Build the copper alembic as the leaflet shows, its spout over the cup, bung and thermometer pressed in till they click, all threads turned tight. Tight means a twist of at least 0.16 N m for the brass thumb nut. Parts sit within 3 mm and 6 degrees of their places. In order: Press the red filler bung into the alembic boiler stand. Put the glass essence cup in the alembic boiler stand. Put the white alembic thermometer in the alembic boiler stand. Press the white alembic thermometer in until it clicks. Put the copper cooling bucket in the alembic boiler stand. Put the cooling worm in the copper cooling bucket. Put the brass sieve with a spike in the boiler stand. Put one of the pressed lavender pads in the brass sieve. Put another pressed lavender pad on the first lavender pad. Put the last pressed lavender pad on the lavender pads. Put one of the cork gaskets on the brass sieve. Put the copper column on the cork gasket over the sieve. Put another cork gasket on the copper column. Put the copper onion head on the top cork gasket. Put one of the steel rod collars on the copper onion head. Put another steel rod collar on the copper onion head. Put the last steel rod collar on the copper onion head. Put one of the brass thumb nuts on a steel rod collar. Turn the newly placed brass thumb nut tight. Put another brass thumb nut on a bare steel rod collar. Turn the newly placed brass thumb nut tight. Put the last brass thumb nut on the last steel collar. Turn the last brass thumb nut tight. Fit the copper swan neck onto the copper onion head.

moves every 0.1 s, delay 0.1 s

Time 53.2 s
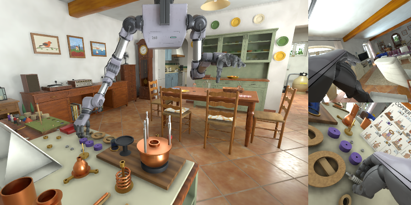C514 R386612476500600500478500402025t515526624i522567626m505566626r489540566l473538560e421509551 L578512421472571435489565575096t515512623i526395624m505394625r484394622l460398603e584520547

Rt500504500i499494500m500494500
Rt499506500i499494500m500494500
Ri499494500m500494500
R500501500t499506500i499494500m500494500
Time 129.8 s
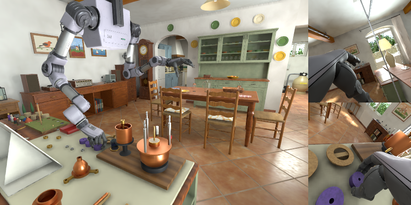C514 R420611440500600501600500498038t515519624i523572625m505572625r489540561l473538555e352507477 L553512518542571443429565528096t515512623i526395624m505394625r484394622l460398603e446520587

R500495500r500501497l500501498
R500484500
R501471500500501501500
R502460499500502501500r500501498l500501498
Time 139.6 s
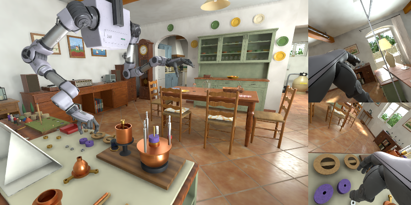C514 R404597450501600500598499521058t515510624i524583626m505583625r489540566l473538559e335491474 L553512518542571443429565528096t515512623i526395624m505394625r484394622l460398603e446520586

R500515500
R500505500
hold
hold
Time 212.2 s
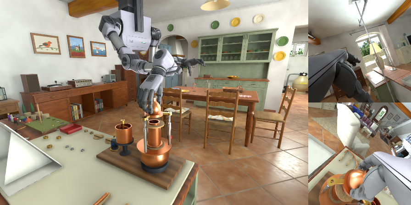C514 R499546399500600500447500415052t516514625i523580625m505581626r487572622l466573610e465498487 L580512538527571435438565545096t515512623i526395624m505394625r484394622l460398603e493520631

R500504500
R500504500
R500505500
R500505499
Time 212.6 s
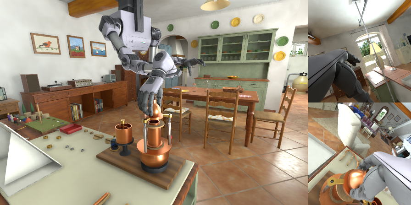C514 R499548399500600500447500415052t516514625i523580625m505581626r487572622l466573610e465498487 L580512538527571435438565545096t515512623i526395624m505394625r484394622l460398603e493520631

R500505500
R500504500
R500505500
R500505499
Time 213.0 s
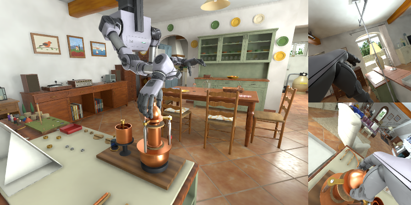C514 R499550399500600500447500415052t516514625i523580625m505581626r487572622l466573610e465498487 L580512538527571435438565545096t515512623i526395624m505394625r484394622l460398603e493520631

R500504499
R501504500
R501505500
R500505500
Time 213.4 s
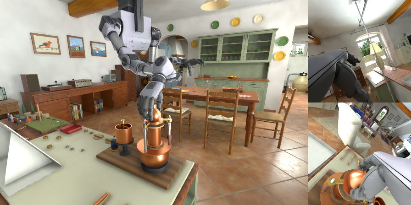C514 R499553399500600500447500415052t516514625i523580625m505581626r487572622l466573610e465497487 L580512538527571435438565545096t515512623i526395624m505394625r484394622l460398603e493520631

R500504499
R500502499
hold
hold
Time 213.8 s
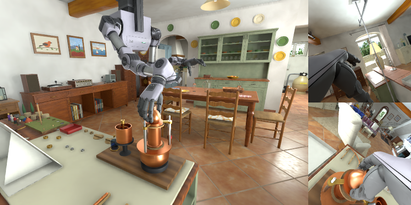C514 R499554399500600500447500415052t516514625i523580625m505581626r487572622l466573610e466497486 L580512538527571435438565545096t515512623i526395624m505394625r484394622l460398603e493520631

R500499500
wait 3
R500500500t501517498i499490499m500493499
Rt500503500i500498500m500499500
Rt500499500i500501500m500501500r500501500l500501500
hold
Rt501500500i500501500m500501500r500502500l500502500
Ri500501500m500501500r500502500
Rt500497500i500504500m500504500r500504500l499504500
Rt500492500i501507500m500507500r499510500l498510500
Ri501507500m500507500r499514500l498511500
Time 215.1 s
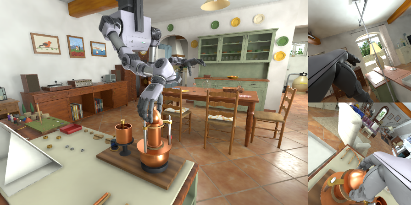C514 R499554399500600500447499415063t516508625i524586626m505586626r486578622l465579610e465497487 L580512538527571435438565545096t515512623i526395624m505394625r484394622l460398603e493520631

Rt499496500i500504500m500504500
R500497500i500501500m500500499
R500489500i500499500l500501500
R500479500t500501500m500499500l500501500
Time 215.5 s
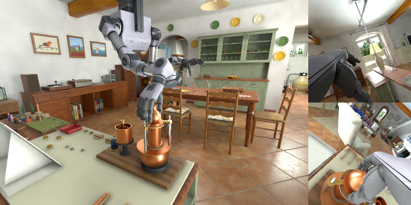C514 R499554399500600500447500415070t515504625i524590626m505589625r485589622l464587610e465497487 L580512538527571435438565545096t515512623i526395624m505394625r484394622l460398603e493520631

R500471500l500502500
R500469500
R500474500
R500482500
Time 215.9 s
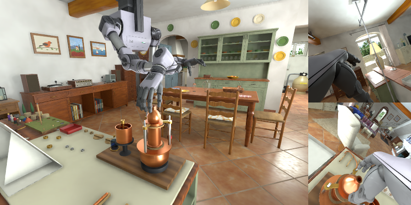C514 R499541399500600499447499415069t515505625i524589626m505589625r485589622l464587610e465498487 L580512538527571435438565545096t515512623i526395624m505394625r484394622l460398603e493520631

R500492500
hold
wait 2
Rt500497500i500504500m500490497r500496500
Rt500491500i501510501m500472486r502477493l503488502
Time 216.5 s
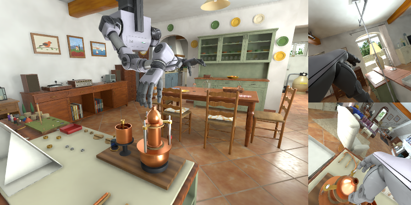C514 R499539399500600500447500415069t515505625i524589626m505588625r485589622l464587610e465497487 L580512538527571435438565545096t515512623i526395624m505394625r484394622l460398603e493520631

Rt500486499i501514500m500459463r503455472l508463493
Rt500487498i501511498m500468457r503459454l510451468
Rm500485470r501477455l506467452
Rm500496488r500495473l501491459
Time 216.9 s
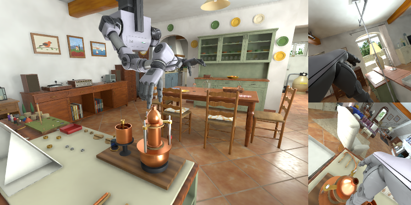C514 R499539399500600500447499415068t515490624i526602626m505545584r489542584l473539591e465497487 L580512538527571435438565545096t515512623i526395624m505394625r484394622l460398603e493520631

Rm500499494l500501482
Rm500500495r500500497l500500495
Rl500500497
Rr500500499
